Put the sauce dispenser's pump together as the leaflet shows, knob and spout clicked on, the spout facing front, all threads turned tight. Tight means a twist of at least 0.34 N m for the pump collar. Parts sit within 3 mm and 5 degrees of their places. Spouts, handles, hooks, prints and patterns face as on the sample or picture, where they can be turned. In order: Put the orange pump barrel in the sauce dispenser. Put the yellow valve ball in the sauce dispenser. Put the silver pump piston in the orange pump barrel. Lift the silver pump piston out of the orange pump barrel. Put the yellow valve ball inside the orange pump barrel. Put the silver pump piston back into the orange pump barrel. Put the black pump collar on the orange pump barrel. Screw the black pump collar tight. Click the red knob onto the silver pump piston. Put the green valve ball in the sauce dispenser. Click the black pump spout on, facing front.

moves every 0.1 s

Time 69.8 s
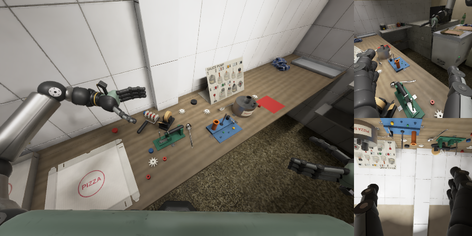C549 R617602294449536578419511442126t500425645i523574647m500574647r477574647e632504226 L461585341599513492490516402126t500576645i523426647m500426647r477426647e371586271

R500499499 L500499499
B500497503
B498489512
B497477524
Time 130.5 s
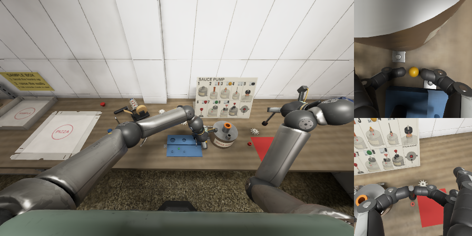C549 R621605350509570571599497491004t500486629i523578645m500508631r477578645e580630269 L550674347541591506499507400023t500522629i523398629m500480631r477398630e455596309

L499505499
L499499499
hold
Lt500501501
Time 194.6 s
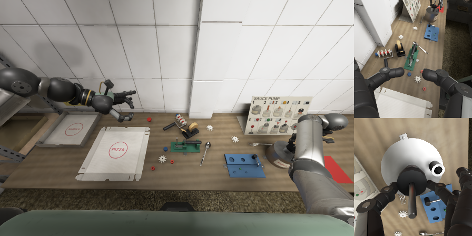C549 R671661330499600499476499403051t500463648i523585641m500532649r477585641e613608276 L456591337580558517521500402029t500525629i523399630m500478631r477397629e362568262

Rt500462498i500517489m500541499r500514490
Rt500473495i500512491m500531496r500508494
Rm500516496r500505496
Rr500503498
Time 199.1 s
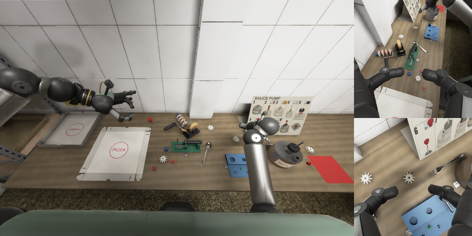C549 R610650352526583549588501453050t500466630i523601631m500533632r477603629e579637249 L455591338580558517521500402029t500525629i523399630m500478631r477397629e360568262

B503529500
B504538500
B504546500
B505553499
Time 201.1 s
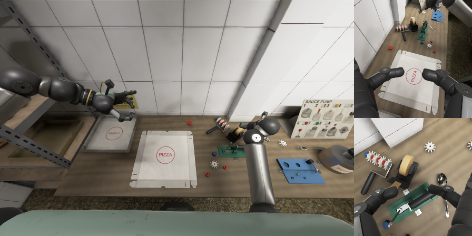C549 R611650352526583549588500453050t500466630i523601631m500533632r477603629e579637249 L456591338580558517520500402029t500525629i523399630m500478631r477397629e362569263

hold
hold
hold
hold
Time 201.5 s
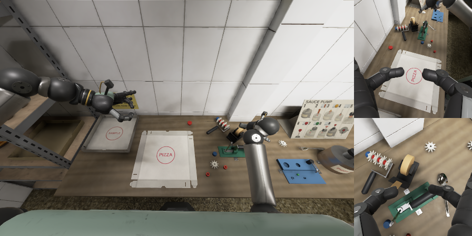C549 R611649352526583549588500453050t500466630i523601631m500533632r477603629e581637249 L456591338580558517521500402029t500525629i523399630m500478631r477397629e362568262

hold
R500500500
R491501505500499500500
R480502511500497500500
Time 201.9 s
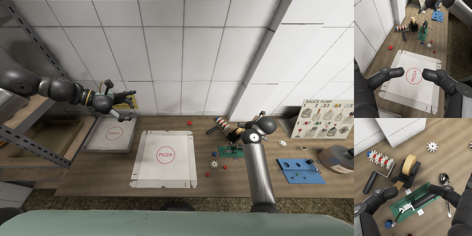C549 R609650353526583549589500454050t500466630i523601631m500533632r477603629e580636249 L456591338580558517521500402029t500525629i523399630m500478631r477397629e362568262

R469504517501495500500
R462507522501494500500
R460510523500494500500
R460512523501493499500
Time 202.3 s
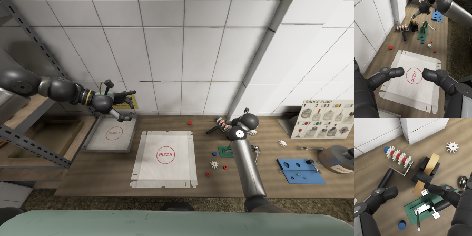C549 R592654364522583552593500462050t500466630i523601631m500533632r477603629e577636254 L456591338580558517521500402029t500525629i523399630m500478631r477397629e362568262

R460514523501492499500
R459516523501492500500
R460516523501491500500
R461517522501491500500
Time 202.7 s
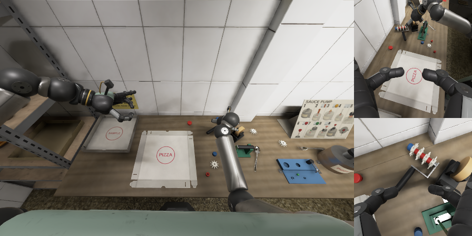C549 R573661374515582555597499474050t500466630i523601631m500533632r477603629e563636259 L456591338580558517521500402029t500525629i523399630m500478631r477397629e362568262

R461518523501492500500
R461519523501492500500
R463519522501491499500
R463521522501491500500e483493512
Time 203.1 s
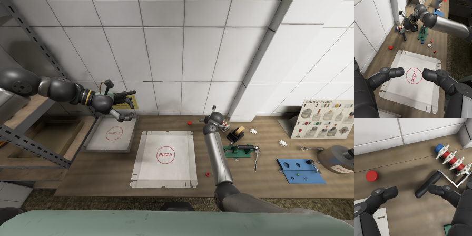C549 R558668384510582557599498485050t500466630i523601631m500533632r477603629e550634264 L456591337580558517521500402029t500525629i523399630m500478631r477397629e362568262

R463521522501492500500e492493514
R463522522501492500500e494492517
R464522522501493500500e497491519
R465524521501493500500e496488522
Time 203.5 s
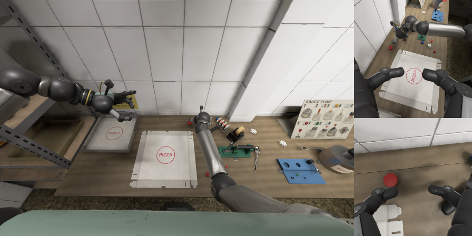C549 R539679395503581559600498498050t500466630i523601631m500533632r477603629e547630271 L456591337580558517521500402029t500525629i523399630m500478631r477397629e362568262

R471523518501494500500
R477521513501496501500
R487518507501497500500
R494514503500498500500
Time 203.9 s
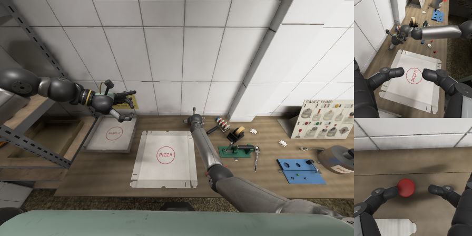C549 R530688400500580559600497504050t500466630i523601631m500533632r477603629e545626278 L456591337580558517521500402029t500525629i523399630m500478631r477397629e362568262

R500507500
hold
hold
hold
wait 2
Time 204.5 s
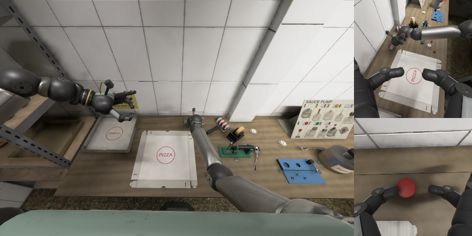C549 R530690401499581559600498505050t500466630i523601631m500533632r477603629e544625279 L456591337580558517521500402029t500525629i523399630m500478631r477397629e362568262

R500500499
R498500500
R496500501
R496501501
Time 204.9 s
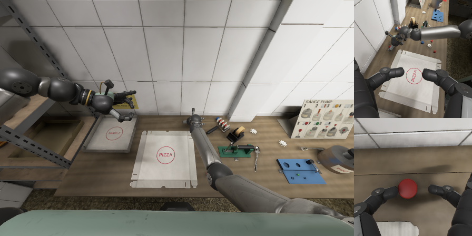C549 R529691401499581559600498505050t500466630i523601631m500533632r477603629e544624280 L456591337580558517521500402029t500525629i523399630m500478631r477397629e362568262

R496501501
R496501501
R498501501
R500504499
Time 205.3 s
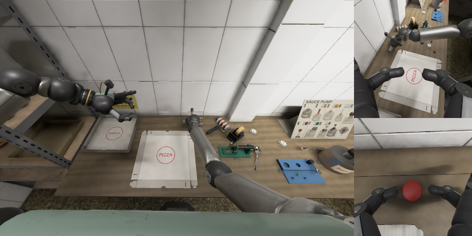C549 R527692402499581559600497505050t500466630i523601631m500533632r477603629e543623281 L456591337580558517521500402029t500525629i523399630m500478631r477397629e362568262

R501504499
R501504499
R501504499
R501505499
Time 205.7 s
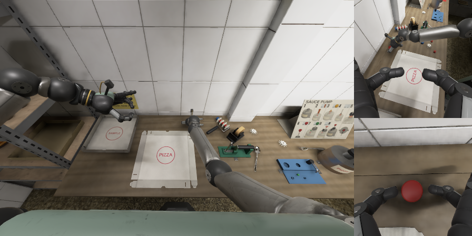C549 R527694402499581559600497505050t500466630i523601631m500533632r477603629e543622282 L456591337580558517521500402029t500525629i523399630m500478631r477397629e362568262

hold
R501500498
hold
hold
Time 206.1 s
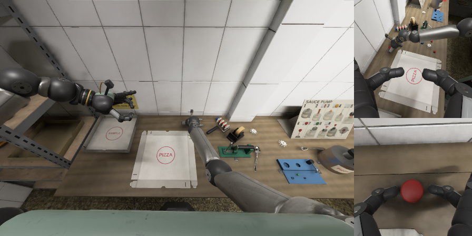C549 R527695402499581559600497505050t500466630i523601631m500533632r477603629e543622282 L456591337580558517521500402029t500525629i523399630m500478631r477397629e362568262

R501499499
hold
Rt500502499i500502498m500498499
Rt500504499m500495499
Rt500504499m500495499
Rt500503499m500496499
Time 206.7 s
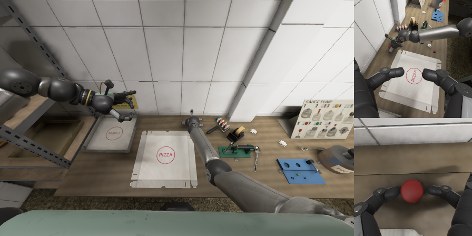C549 R527695402499581559600497505042t500469629i523600631m500529631r477603629e543622283 L456591337580558517521500402029t500525629i523399630m500478631r477397629e362568262

Rm500495500
Rt500505500m500495500
Rt500506500m500495500
Rm500495500
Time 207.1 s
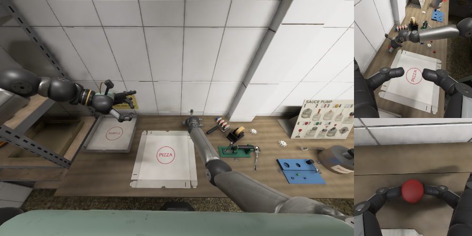C549 R527695402499581559600497505034t500473629i523600632m500524631r477603629e543622283 L456591337580558517521500402029t500525629i523399630m500478631r477397629e362568262

Rt500499500m500499500
Rt500502498i500501499m500493497r500497503
Rt500506497i500498502m500488494r500494505
Rt500508496i500495504m500486493r500494505
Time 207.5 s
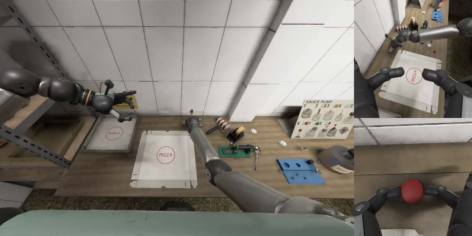C549 R527695402499581559600497505032t500473629i523598633m500522630r477599632e543622283 L456591337580558517521500402029t500525629i523399630m500478631r477397629e362568262

R501497499i500493505r500494505
R503490498t500510497i500493505m500486495r500494505
R506482497501501500500i500493505r500494505
R515476494501502500500i500493504r500493505
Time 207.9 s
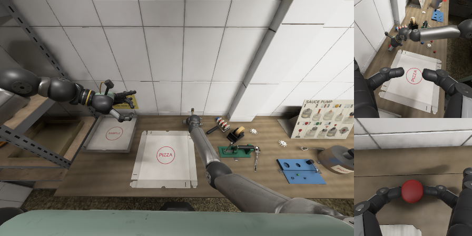C549 R528690402500580560600497504031t500474629i523590639m500522630r477592638e543623280 L456591337580558517521500402029t500525629i523399630m500478631r477397629e362568262

R524473491500503500500
R533470489500505500500t500509496i500496502m500486494
R537469487500505500500i500495503e516511487
R538470487500505500500i500494503r500498501
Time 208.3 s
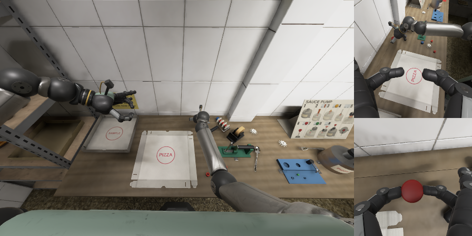C549 R543677397504580560600497497031t500474629i523583643m500522630r477589640e548629274 L456591337580558517521500402029t500525629i523399630m500478631r477397629e362568262

R540470487500506500500
R540471487500506500500
R539473486500506500500i500498501r500497501
R540473486500506500500
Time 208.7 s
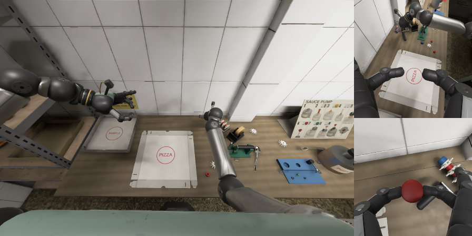C549 R560665391509580559599498488031t500474629i523579645m500522630r477585642e555632269 L456591337580558517521500402029t500525629i523399630m500478631r477397629e362568262

R541473486500506500500r500496502
R541474486500506500500i500499500r500495502
R541475486500506500500
R540477487500505500500r500496502
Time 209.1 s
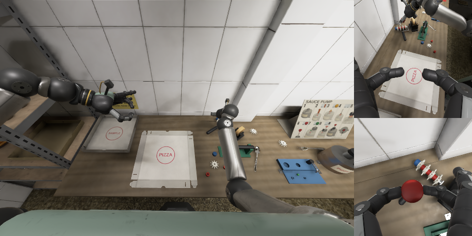C549 R575656386513580558598498480031t500474629i523578645m500522630r477580644e562633267 L456591337580558517521500402029t500525629i523399630m500478631r477397629e362568262

R536481488500504500500
R528487490500503500500
R520492492500502500500
R511496495
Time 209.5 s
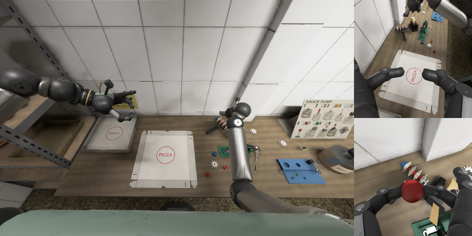C549 R588650382516580558597498476031t500474629i523578645m500522630r477578645e566633267 L456591337580558517521500402029t500525629i523399630m500478631r477397629e362568262

hold
hold
hold
B499497500
B497490500
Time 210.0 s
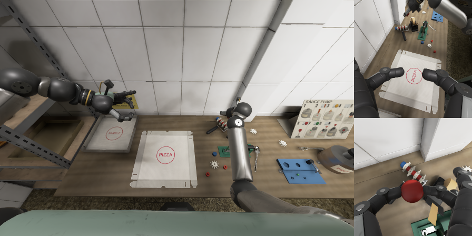C549 R589649382516580557597498476031t500474629i523578645m500522630r477578645e567633266 L456591337580558517521500402029t500525629i523399630m500478631r477397629e362568262

B494480500
B490471500
B487462500
B485454500
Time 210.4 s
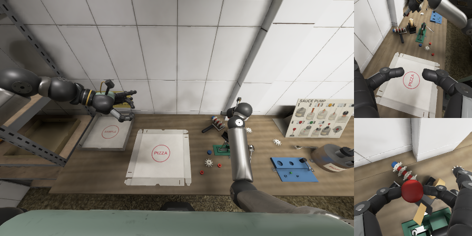C549 R590649382516580557597498476031t500474629i523578645m500522630r477578645e568633266 L457591337580558516520500402029t500525629i523399630m500478631r477397629e364568262

B483447501
B482442501
B480438500
B480436500
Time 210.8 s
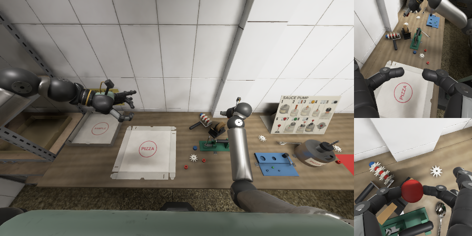C549 R589649382516580557597498476031t500474629i523578645m500522630r477578645e567633266 L456591337580558517521500402029t500525629i523399630m500478631r477397629e363568262

B480437500
B480438500
B480440500
B481443500
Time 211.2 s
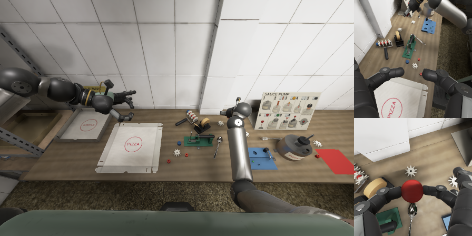C549 R588650382516580557597498476031t500474629i523578645m500522630r477578645e569633265 L456591337580558517521500402029t500525629i523399630m500478631r477397629e365568261

B484449500
B486456500
B488463500
B491473500
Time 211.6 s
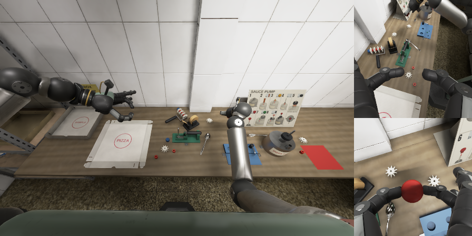C549 R588650383516580558597498476031t500474629i523578645m500522630r477578645e565633267 L455591338580558517521500402029t500525629i523399630m500478631r477397629e360569263

B494481500
B497491501
hold
hold
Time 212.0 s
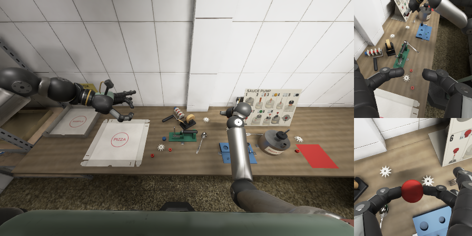C549 R588650383516580558597498476031t500474629i523578645m500522630r477578645e565633267 L455591338580558517521500402029t500525629i523399630m500478631r477397629e361568263

hold
hold
hold
hold
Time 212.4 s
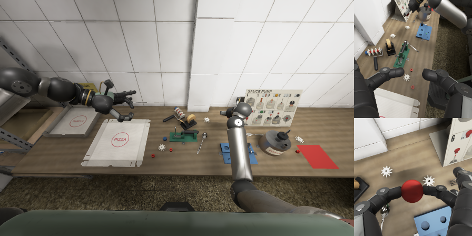C549 R589649382516580557597498476031t500474629i523578645m500522630r477578645e567633266 L456591337580558517521500402029t500525629i523399630m500478631r477397629e362568262

R503499498
R510497494500502500500
R520495489500503500500
R531493483500505500500
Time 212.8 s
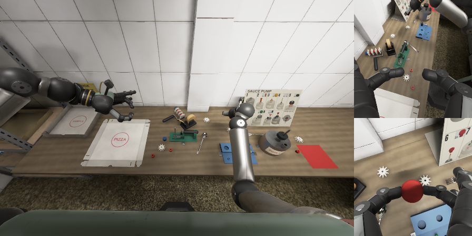C549 R593649380518580557596498473031t500474629i523578645m500522630r477578645e568633265 L456591337580558517521500402029t500525629i523399630m500478631r477397629e362568262

R538492478500507500500
R543492475500509500500
R544492475500510500500
R544492476500511500500
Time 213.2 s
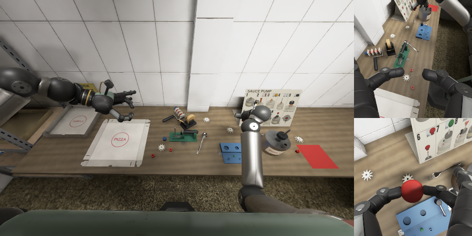C549 R611645370525580554592498461031t500474629i523578645m500522630r477578645e574634261 L456591337580558517521500402029t500525629i523399630m500478631r477397629e362568262

R543492476500511500500
R543491476500511500500
R544492476500510500500
R544493476500510500500
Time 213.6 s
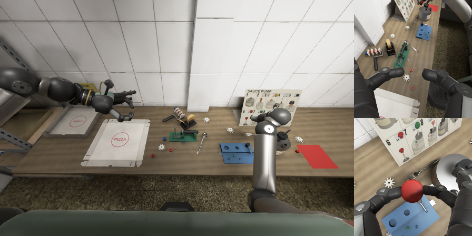C549 R630642360533580550585498447031t500474629i523578645m500522630r477578645e581634259 L456591338580558517521500402029t500525629i523399630m500478631r477397629e362568262

R544493476500511500500
R545494477500511500500
R546494478499510500500
R543495480499508500500
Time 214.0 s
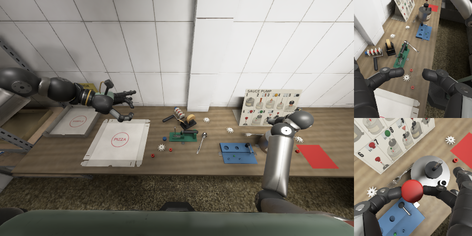C549 R650640351540581544576498434031t500474629i523578645m500522630r477578645e588632258 L456591338580558517521500402029t500525629i523399630m500478631r477397629e362568262

R539497483500507500500
R531500489500506500500
R521502495500504499500
R510501498
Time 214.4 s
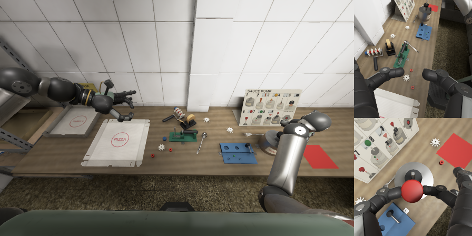C549 R662640346543581540570498429031t500474629i523578645m500522630r477578645e590630261 L456591338580558517521500402029t500525629i523399630m500478631r477397629e362568262

R503500499
hold
hold
R500499499
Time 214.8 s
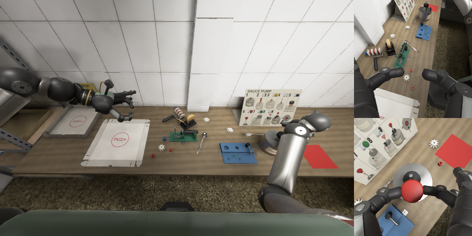C549 R664640346544581540570497428031t500474629i523578645m500522630r477578645e590630261 L456591338580558517521500402029t500525629i523399630m500478631r477397629e362568262

hold
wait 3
R506500506
R512501513
R513502514
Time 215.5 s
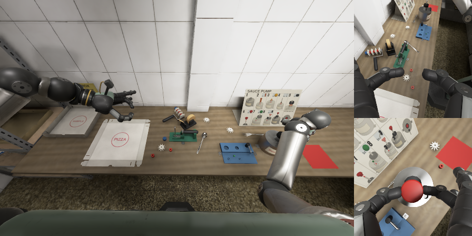C549 R667641350544581540570497428031t500474629i523578645m500522630r477578645e590629265 L456591338580558517521500402029t500525629i523399630m500478631r477397629e362568262

R511502510
R506500505
hold
hold
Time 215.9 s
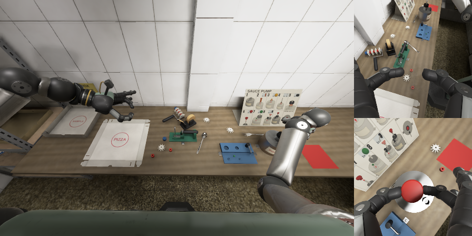C549 R669641352544581540570497428031t500474629i523578645m500522630r477578645e591627268 L456591337580558517521500402029t500525629i523399630m500478631r477397629e362568262

R500499498
hold
hold
hold
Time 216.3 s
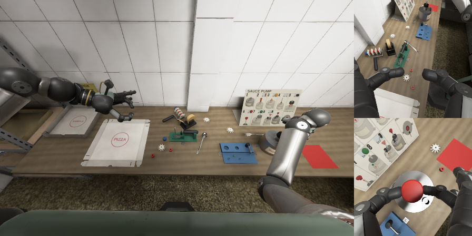C549 R670641352544581540570497428031t500474629i523578645m500522630r477578645e590627268 L456591338580558517521500402029t500525629i523399630m500478631r477397629e362568262

R500500499
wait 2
R500499499
hold
R500500499
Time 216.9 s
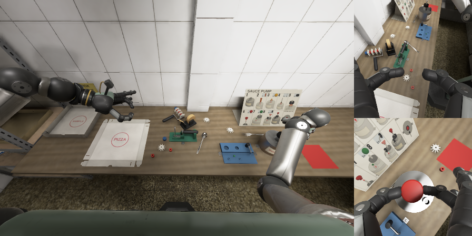C549 R669641352544580540570497428031t500474629i523578645m500522630r477578645e590627268 L456591338580558517521500402029t500525629i523399630m500478631r477397629e362568262

R501501499
R501503499
R500504499
R499505498
